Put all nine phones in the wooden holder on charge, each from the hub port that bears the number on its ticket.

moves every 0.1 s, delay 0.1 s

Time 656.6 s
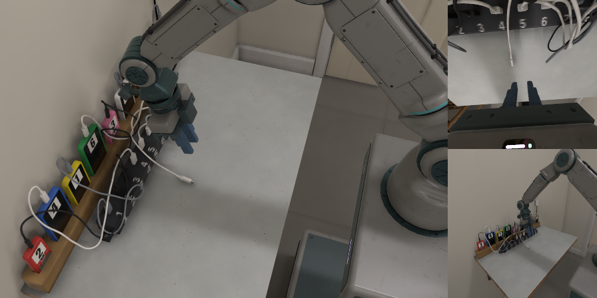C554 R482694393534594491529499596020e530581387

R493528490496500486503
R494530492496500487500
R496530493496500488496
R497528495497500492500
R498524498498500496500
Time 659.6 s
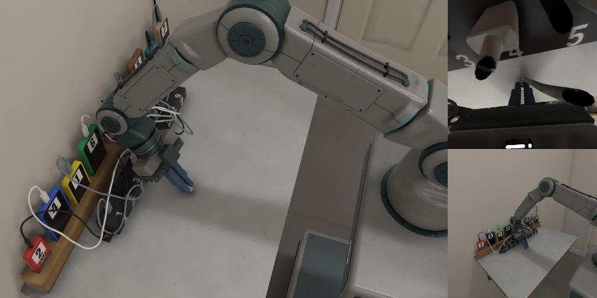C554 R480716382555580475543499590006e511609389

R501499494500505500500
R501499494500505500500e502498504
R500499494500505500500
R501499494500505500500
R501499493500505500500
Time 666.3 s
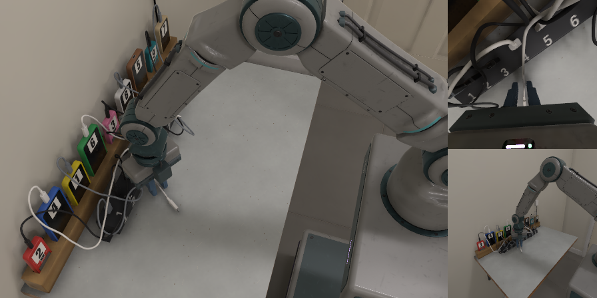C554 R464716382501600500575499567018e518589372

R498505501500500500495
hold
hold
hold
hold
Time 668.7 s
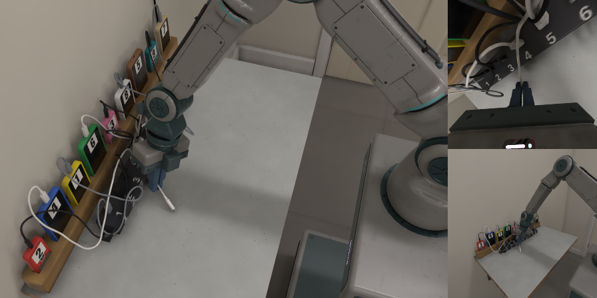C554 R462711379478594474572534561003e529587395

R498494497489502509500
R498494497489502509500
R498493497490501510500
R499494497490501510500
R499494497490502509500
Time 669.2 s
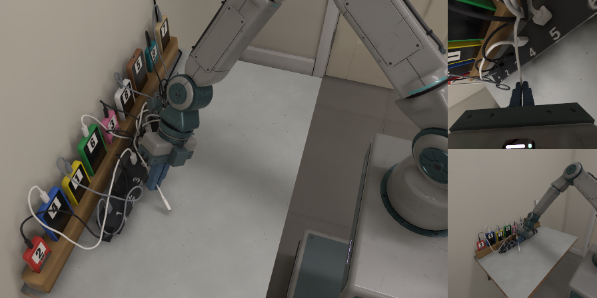C554 R462708378462582458566556550003e539593416

R499494497489502509500
R499494497489502509500
R498494498490502509500
R499494497490502510500
R499494497490502510500
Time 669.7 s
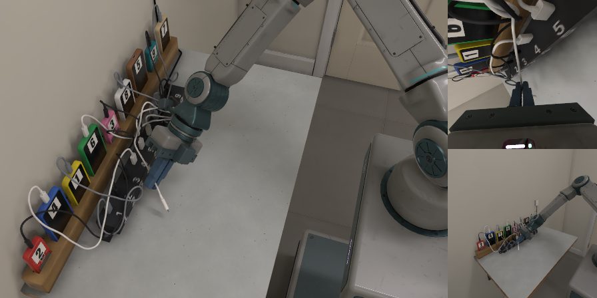C554 R461705376447566446556575535003e552609436

R499495498490502510500
R499496498490502509500
R499495498490502509500
R499494498491502509500
R499495498491503510500
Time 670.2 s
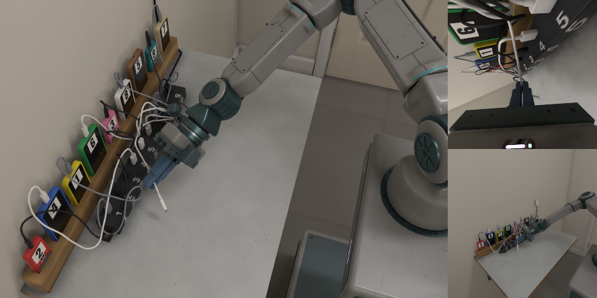C554 R460702375435544438543588519003e565633449

R499496498490503510500
R499496499490503510500
R499496499491503510500
R499496498491503510500
R499495499491503510500
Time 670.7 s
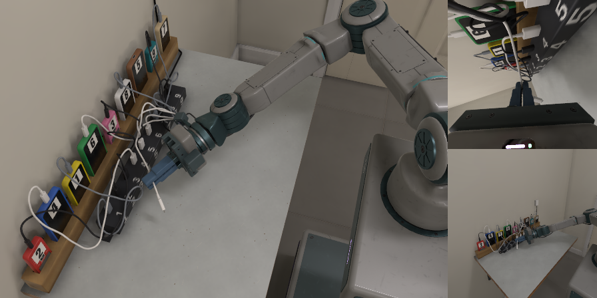C554 R460700374426521436526597501003e577662451

R499496499492502509500
R499497499494502507500
R499498499495502505500
R500499499497501504500
hold
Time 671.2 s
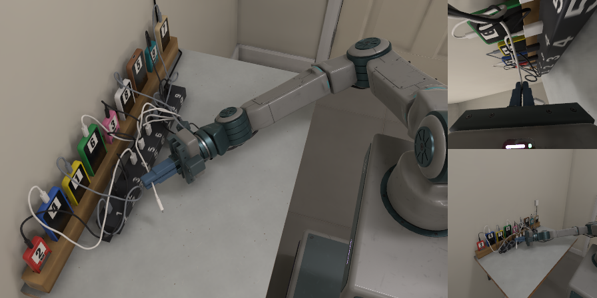C554 R459698373422502438512598488003e584684446

R500500500
hold
hold
R500499499501500501514
R500499499502500503507
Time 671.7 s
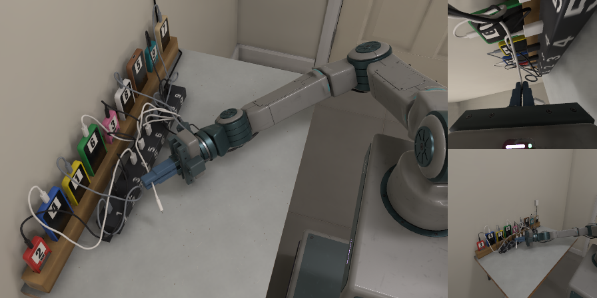C554 R459698373421501438511599488003e585686445

R500498500504500505500
R500498500506500506500
R501498499506500506500
R501498498506500506504
R501498498507500506500
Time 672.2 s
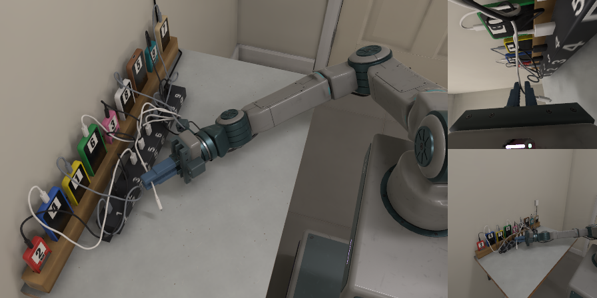C554 R459697373421499438502600497010e586688444

R502499498507500506500
R502499498506500506500
R501499497506500505504
R501499497507500505500
R502499497507500506500
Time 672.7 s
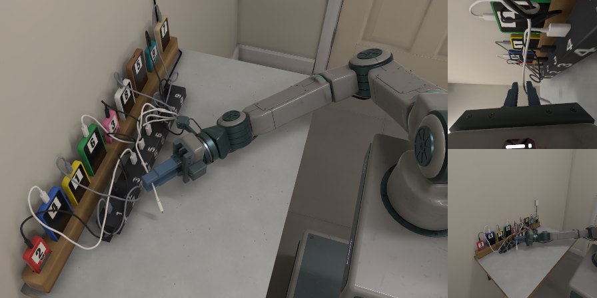C554 R460696372421499438491599509017e586689443

R502498496506500506500
R502498496506500506500
R502499496506500505500
R503500496506500505504
R503500495506500505500
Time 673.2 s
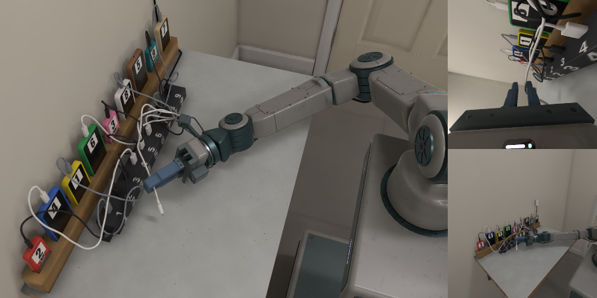C554 R461696370422498438480596521020e587691442

R502500495505500505500
R502499495505499504500
R502499496504499504500
R502500497503500503500
R501501498502500502500
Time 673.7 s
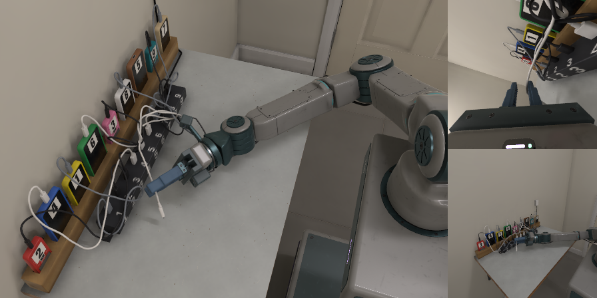C554 R462696368422497437472591530021e587693441

hold
hold
hold
Re499495503
hold
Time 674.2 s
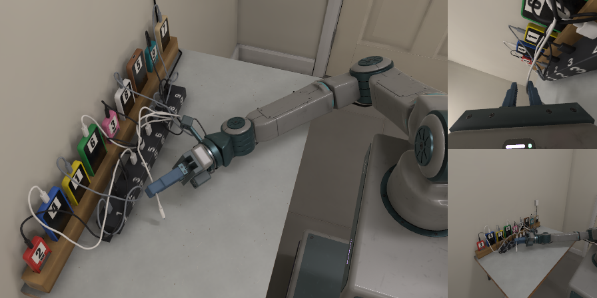C554 R462696367422497437471591531021e587693441

Re497491504
Re497489505
Re497490505
Re497491505
Re496490505
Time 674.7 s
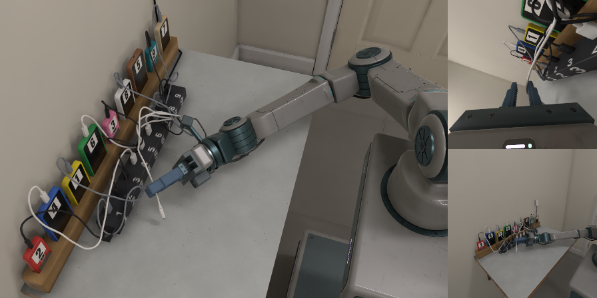C554 R462696367422497437471591531021e586689443

Re496490504
Re496490504
Re496488505
Re495487505
Re494485506
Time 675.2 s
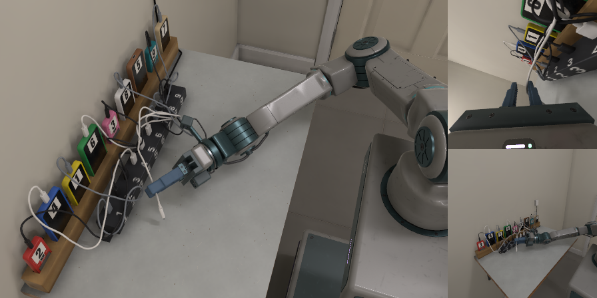C554 R462696367422497437471591531021e584683446

Re492482506
Re490479506
Re488475506
Re485470506
Re481464505
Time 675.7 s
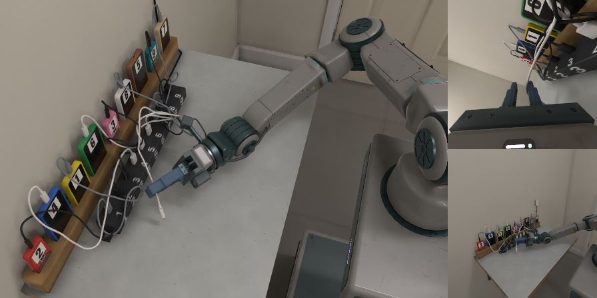C554 R462696367422497437471591531021e579672449

Re477459503
Re473456500
Re470454496
hold
hold
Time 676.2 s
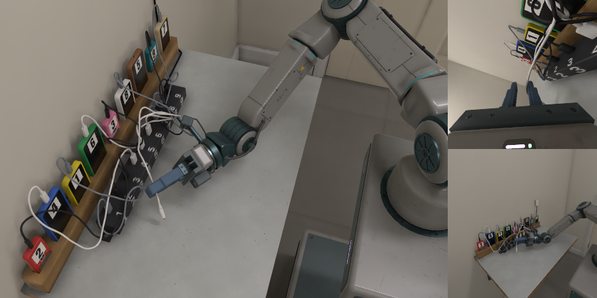C554 R462696367422497437471591531021e566650449

hold
hold
R500499499501500501500
R501499499503501502500
R501499498505501504500
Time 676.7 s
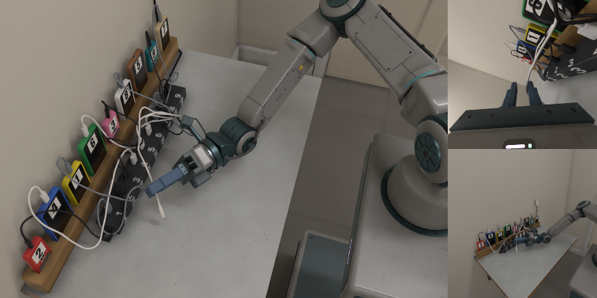C554 R462696367422497437470590532021e565649449

R501498498506501505500
R501498498506502505500
R501497499507502505500
R501497498507501505500
R501498498506501506500
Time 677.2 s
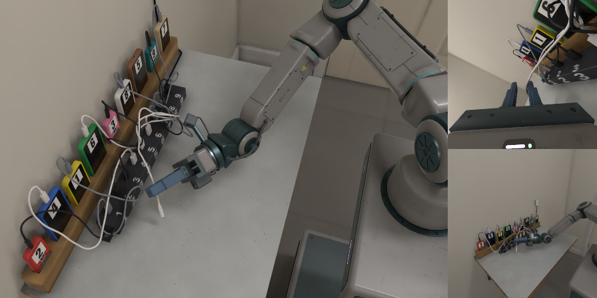C554 R463694366421497439464582543021e566650450

R501498498506502506500
R501498498507502505500
R501498497507501505500
R501498496506501505500
R502498496506501505500
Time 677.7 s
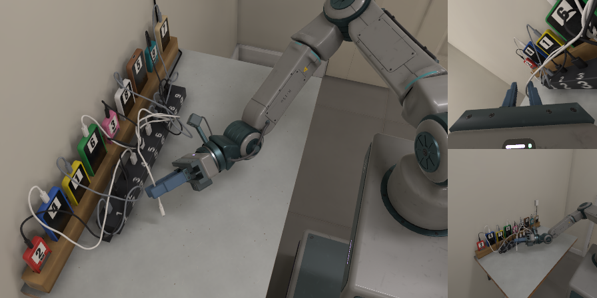C554 R463693365419496441457572554021e567651450

R502498496507501505500
R502498496507501505500
R502498496507501505500
R502499496507501505500
R502499496507501505500
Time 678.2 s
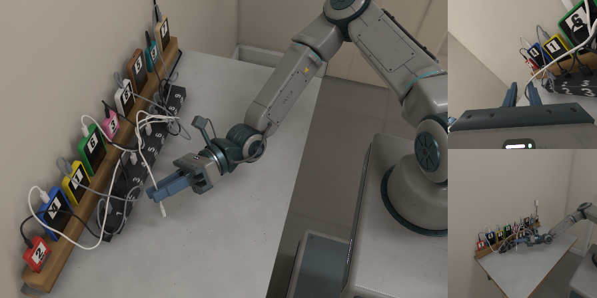C554 R464692363419496442452560564021e567652450

R502499497506501504500
R502499497505500504500
R501499498503500503500
R501500499502500502500e438420470
Re426411456
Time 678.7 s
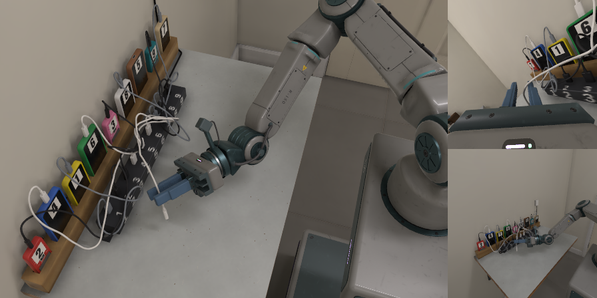C554 R465692362418496442449551569021e564648449

hold
R499498500500501500500
hold
hold
hold
